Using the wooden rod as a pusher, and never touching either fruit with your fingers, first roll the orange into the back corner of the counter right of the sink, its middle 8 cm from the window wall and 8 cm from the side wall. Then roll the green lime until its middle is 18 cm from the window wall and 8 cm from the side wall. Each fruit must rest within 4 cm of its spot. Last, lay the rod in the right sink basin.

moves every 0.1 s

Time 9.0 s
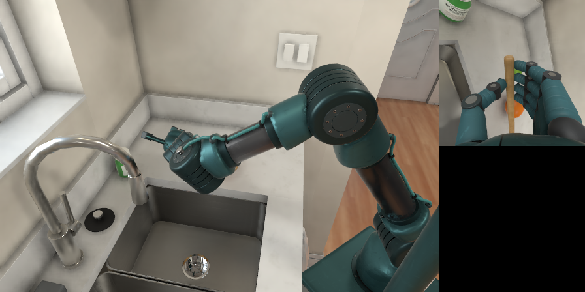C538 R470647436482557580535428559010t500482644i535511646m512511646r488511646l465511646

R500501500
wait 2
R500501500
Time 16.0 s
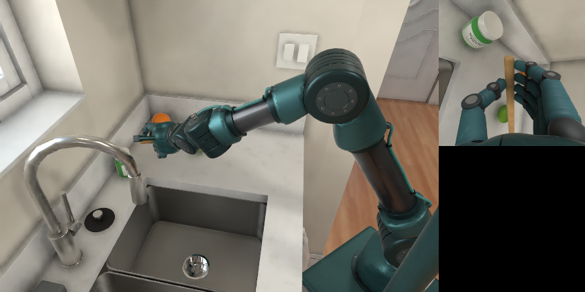C538 R450650448449555566496421562010t500482644i535510647m512510646r488510646l465510646

R499509488502514499500
hold
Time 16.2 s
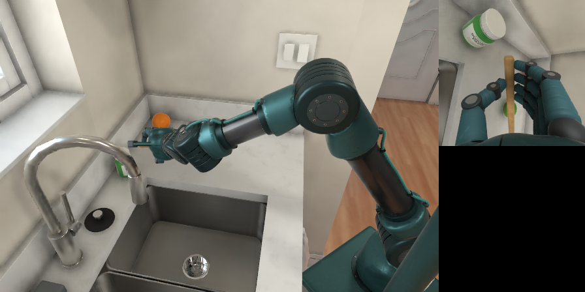C538 R450652445455554571500421561010t500482644i535510647m512510646r488510646l465510646

hold
R499501500500501500500
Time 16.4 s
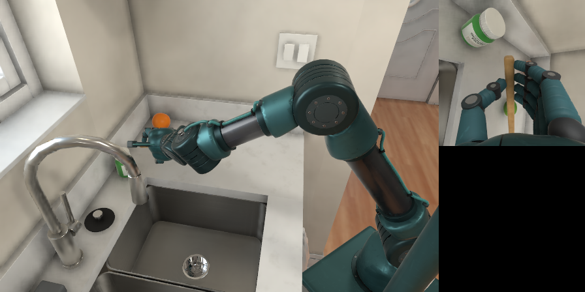C538 R450652445455554571501421561010t500482644i535510647m512510646r488510646l465510646

hold
hold
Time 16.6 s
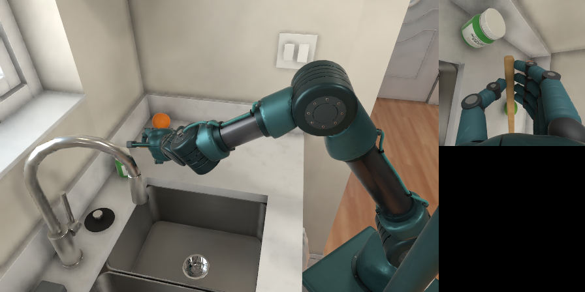C538 R450652445456554571501421561010t500482644i535510647m512510646r488510646l465510646

R498509504500502500500
R496517508499504501500
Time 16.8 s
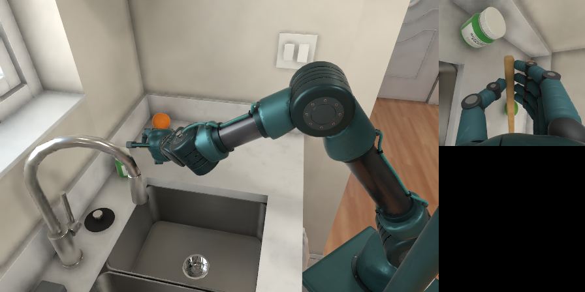C538 R449654446457554572502421561010t500482644i535510647m512510646r488510646l465510646

R494520512498505501500
R494515514498504501500
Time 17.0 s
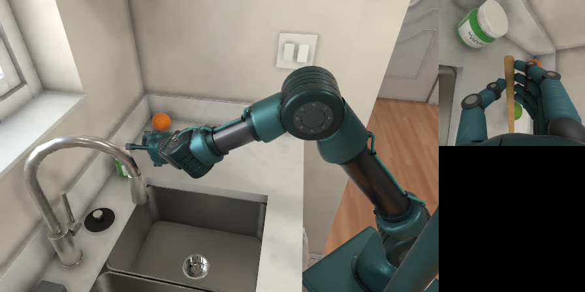C538 R449657448458555572504422562010t500482644i535510647m512510646r488510646l465510646

R493509517
R492505520500501500500
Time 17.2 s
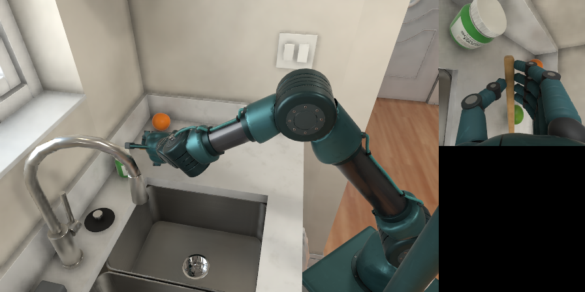C538 R447659452459555573506422562010t500482644i535510647m512510646r488510646l465510646

R490502524501500500500
R488503527502500499500
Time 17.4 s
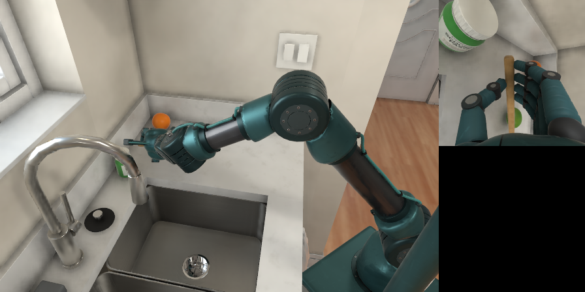C538 R445660457460555573506422562010t500482644i535510647m512510646r488510646l465510646

R488502527502499499500
R488502528502499499500
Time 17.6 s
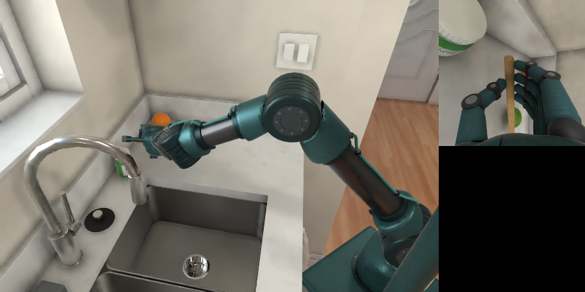C538 R443660463460555574504421561010t500482644i535510647m512510646r488510646l465510646

R488502528502499499500
R488503527502498499500
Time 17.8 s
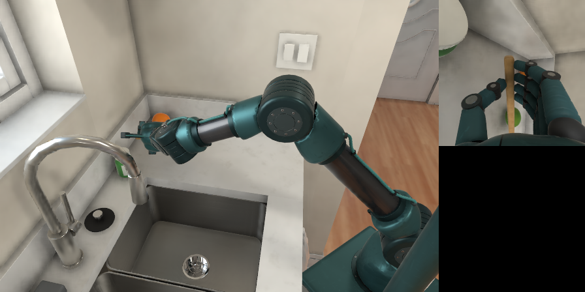C538 R440661468460554574503420560010t500482644i535510647m512510646r488510646l465510646

R489502524502497499500
R491502522502496499500
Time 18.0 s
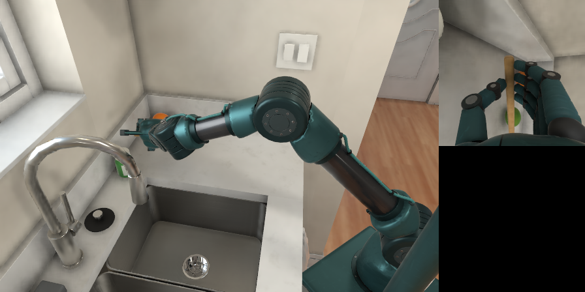C538 R438661473459553574501419559010t500482644i535510647m512510646r488510646l465510646

R492502518501495499500i500488494
R494501515501494500500
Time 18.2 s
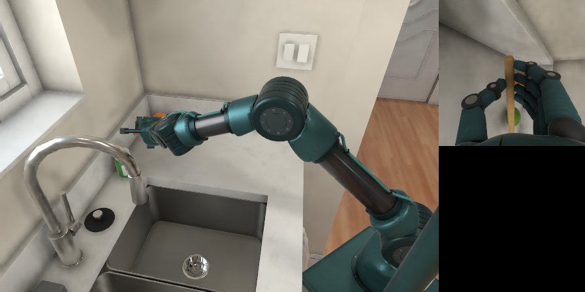C538 R437661476457553573499419559010t500482644i535510646m512510646r488510646l465510646

R496501512501495500500
R497501509501495499500
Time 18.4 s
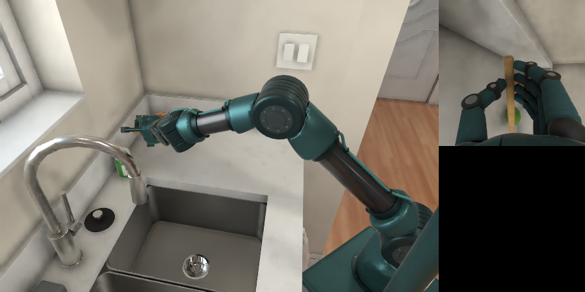C538 R436662478455553572497418558010t500482644i535510646m512510646r488510646l465510646

hold
hold
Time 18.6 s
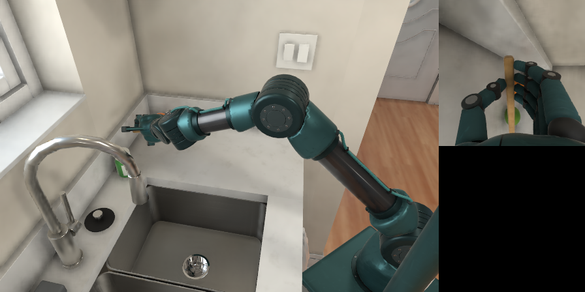C538 R435662479454553571495418558010t500482644i535510646m512510646r488510646l465510646

hold
hold
R506498488499500500500
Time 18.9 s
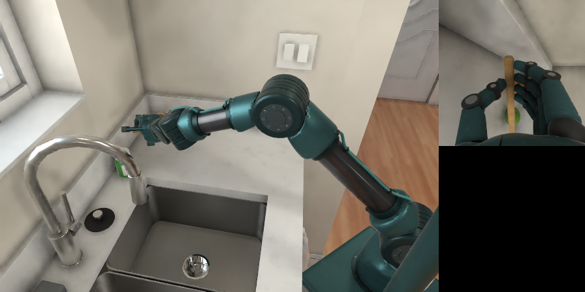C538 R435662479454553571495418558010t500482644i535510646m512510646r488510646l465510646

R512496475497501500500
R519494458493503498500
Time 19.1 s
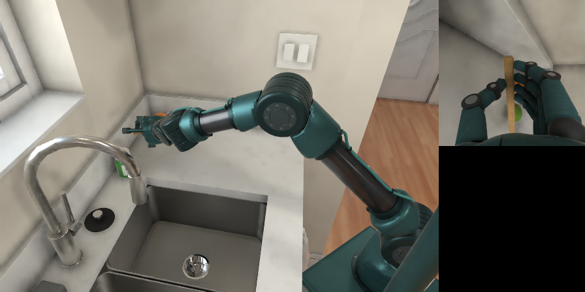C538 R438661475454554571495419559010t500482644i535510646m512510646r488510646l465510646

R524495448487505495500
R526496440483507493500
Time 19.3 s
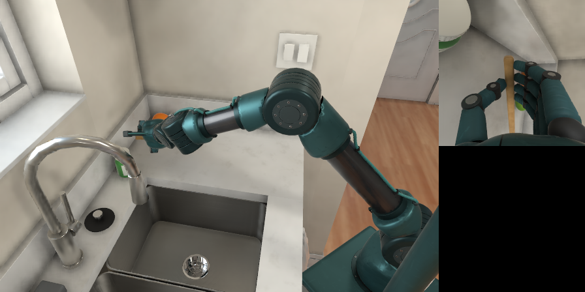C538 R442660465457560567495424565010t500482644i535510646m512510646r488510646l465510646

R527498439481508492500
R526501438480509492500
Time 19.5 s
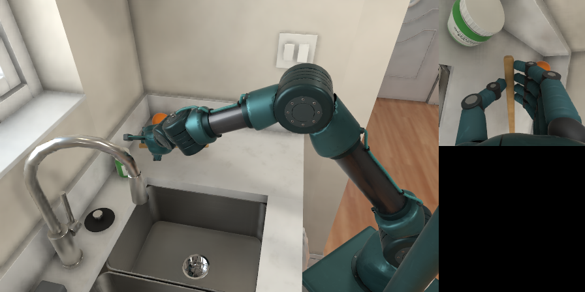C538 R447660452464570561496433574010t500482644i535510646m512510646r488510646l465510646

R526502439480509492500
R526506438479509491500
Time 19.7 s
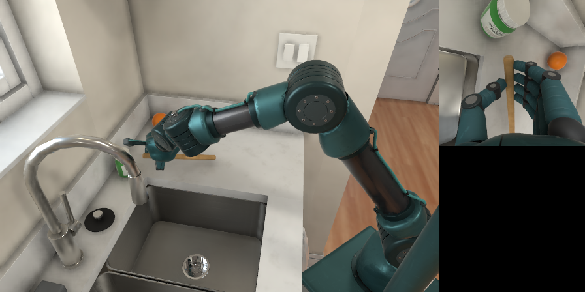C538 R453661440471579553497443582010t500482644i535510646m512510646r488510646l465510646

R526508439478509491500
R525512440477509490500
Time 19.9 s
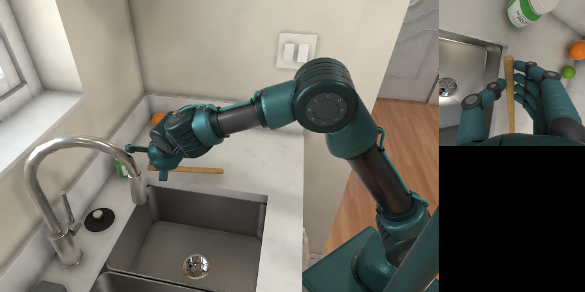C538 R458662428478588543500456590010t500482644i535510646m512510646r488510646l465510646

R524517442476509490500
R523525445476510490500
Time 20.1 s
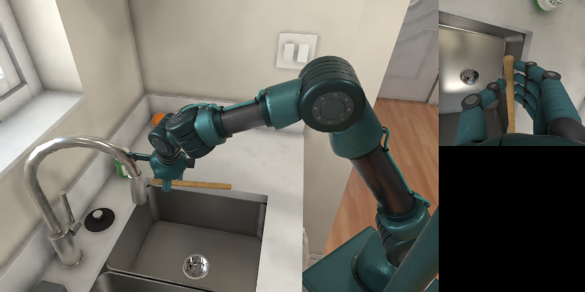C538 R463666416486594530503470595010t500482644i535510646m512510646r488510646l465510646

R521534451477510491500
R517547462479509492500
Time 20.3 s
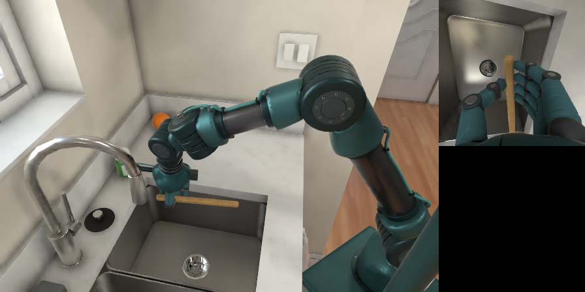C538 R467672406493598516508484598010t500482644i535510646m512510646r488510646l465510647

R511557476482507493500
R505563488488504496500
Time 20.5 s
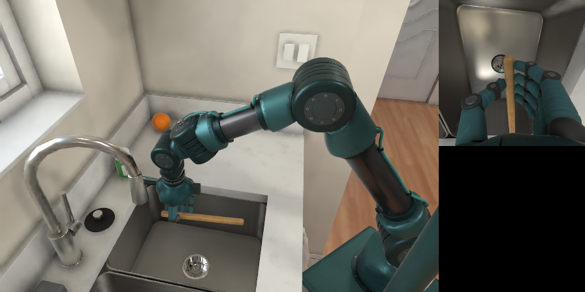C538 R469682400498600505513495599010t500482644i535510646m512510646r488510646l465510647

R502565496
R500564499
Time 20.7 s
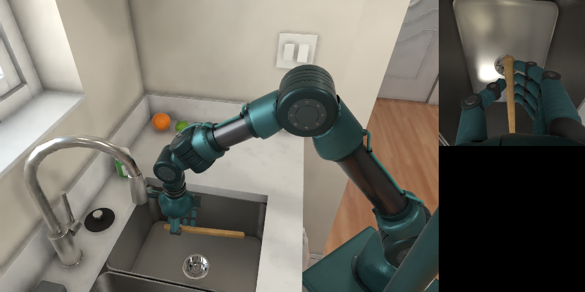C538 R470695399499600501514500599010t500482644i535510646m512510646r488510646l465510647

R500565501
R500561501
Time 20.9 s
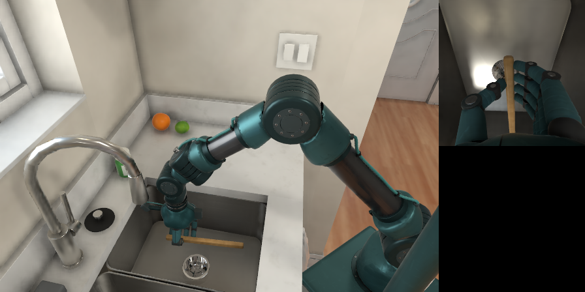C538 R470708399500600500514500599010t500482644i535510646m512510646r488510646l465510647

R501558501500500500500
R501546500
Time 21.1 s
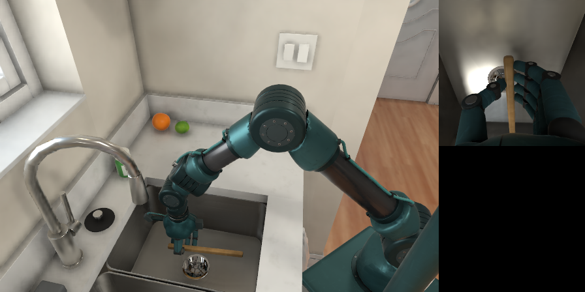C538 R470719399500600500514500599010t500482644i535510646m512510646r488510646l465510647

R500535500
R500524500t500521491i500490495r500492497l500489495
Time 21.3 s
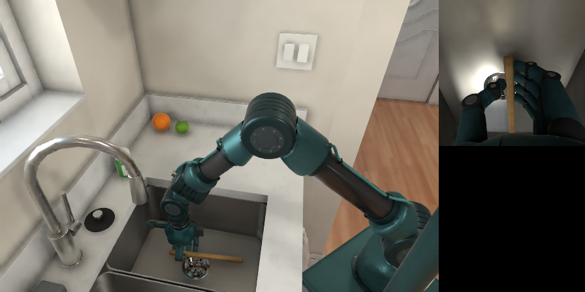C538 R470727399500600500514500599010t500482644i535510646m512510646r488510646l465510647

R500518500
R500510500
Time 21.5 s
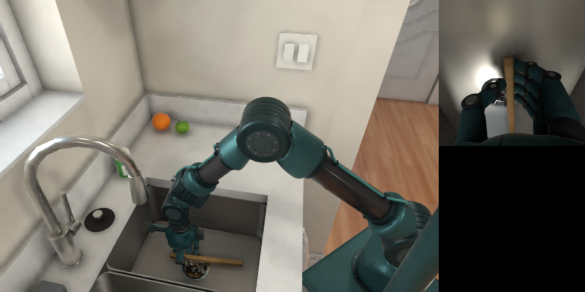C538 R470730399500600500514500599010t500482644i535510646m512510646r488510646l465510646

hold
hold
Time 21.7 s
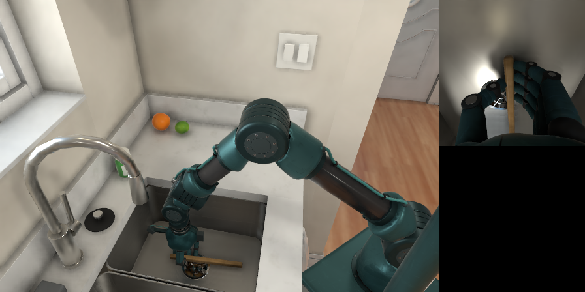C538 R470732399500600500514500599010t500482644i535510646m512510646r488510646l465510646

R500501500t500516494i500492497m500493497r500494498l500492497
R500502500t500506498i500497499m500498499r500498499l500497499
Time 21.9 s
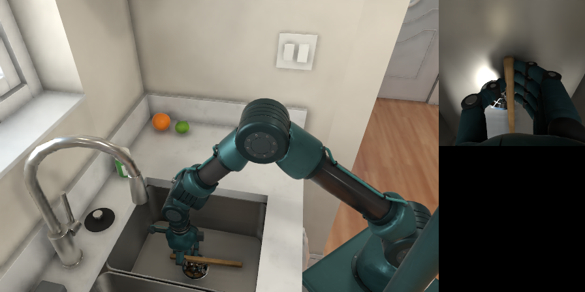C538 R470732399500600500514500599011t500481644i535510646m512510646r488510646l465510646

Rt500499500i500501500m500501500r500501500l500501500
hold
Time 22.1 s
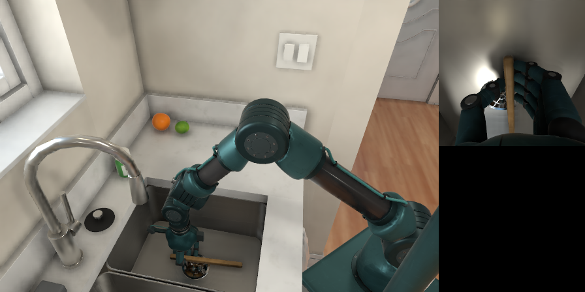C538 R470732399500600500514500599013t500480644i535511646m512511646r488511646l465511647

Ri500501500m500501500r500501500l500501500
Rt500499500i500501500m500501500r500501500l500501500
Rt500497500i500503500m500503500r500503500l500503500
R500500500t500493500i500510500m500509500r500509500l500510500
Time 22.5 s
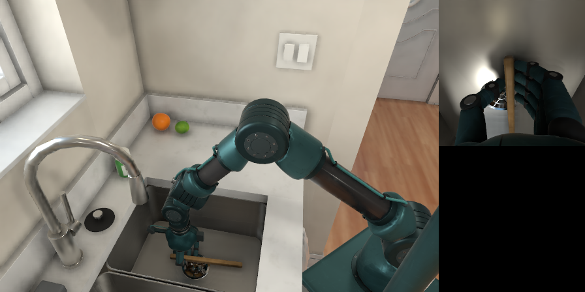C538 R470732399500600500514500599015t500479644i535513646m512513646r488513646l465512646

R500492500t500487500i500513500m500513500r500513500l500515499
R500481500t500482499i500514500m500514500r500514500l500519499
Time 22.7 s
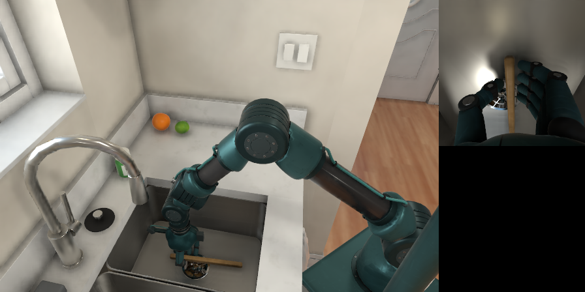C538 R470731399500600500514500599026t500475644i535520646m512519646r488519646l465520646

R500466500t500485500i500513501m500514500r500513500l500514500
R500455500t500488500i500512501m500513500r500513500l500511501
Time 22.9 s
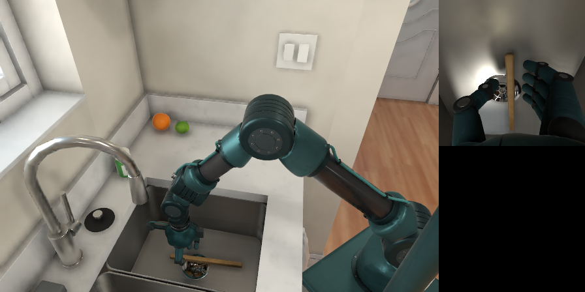C538 R470725399500600500514500599044t500466644i535528646m512528646r488528646l465530646

R500444500t500489500i500512500m500512500r500512500l500510501
R500438500t500488500i500512500m500512500r500512500l500510500
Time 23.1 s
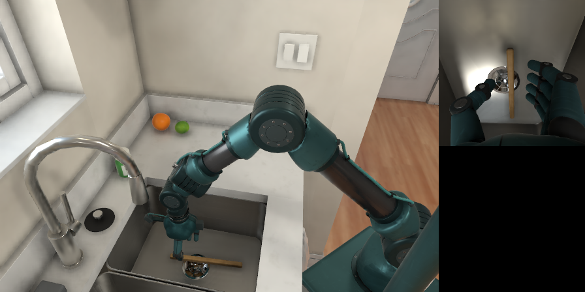C538 R470715399499600500514500599056t500460644i535535647m512535646r488535646l465536647

R500435500t500487500i500512500m500512500r500512500l500511500
R501435500500500501500t500487500i500512500m500512500r500512500l500512500
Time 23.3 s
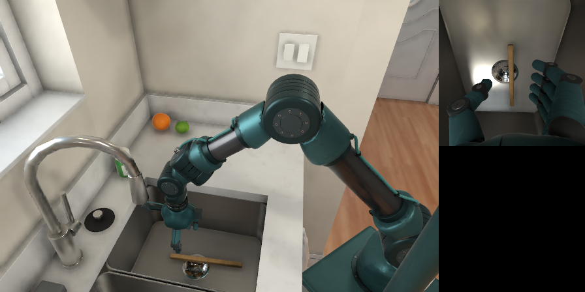C538 R470705399499600500514500599066t500456644i535540647m512541646r488540646l465540647

R505436502502500507500t500487500i500512500m500512500r500512500l500512500
R511437504505500514500t500487500i500512500m500511500r500512500l500512500
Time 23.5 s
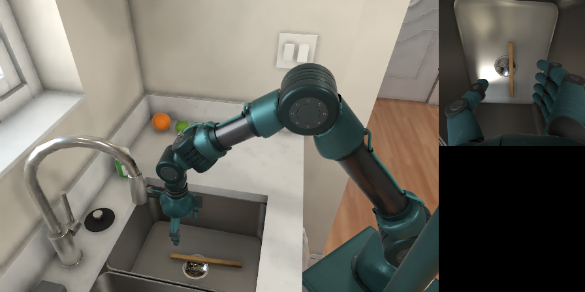C538 R470689399496600501514499599084t500447644i535549647m512550647r488549647l465550647

R521442507507500521500t500488500i500512500m500511500r500511500l500511500
R530446509509500525500t500486500i500511500m500511500r500511500l500511500
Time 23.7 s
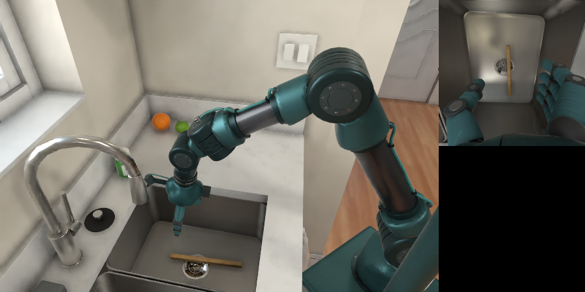C538 R474677400482598506514497599097t500441645i535557647m512556647r488557647l465557647

R538451513510500529500t500486500i500511500m500511500r500510500l500510500
R542454514511500532500t500486500i500511500m500511500r500511500l500508500
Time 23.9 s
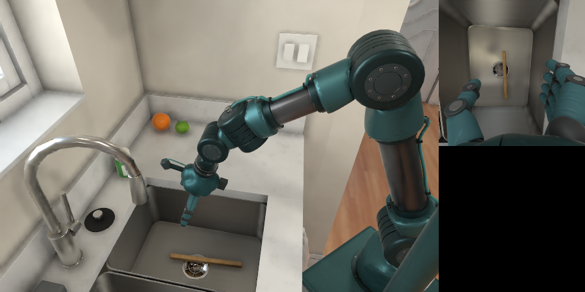C538 R480667403464592513516493599112t500433645i535564647m512564647r488563647l465564647

R545458516511500532500t500491500i500510500m500509500r500510500l500507501
R544461516511500531500r500507500l500506500
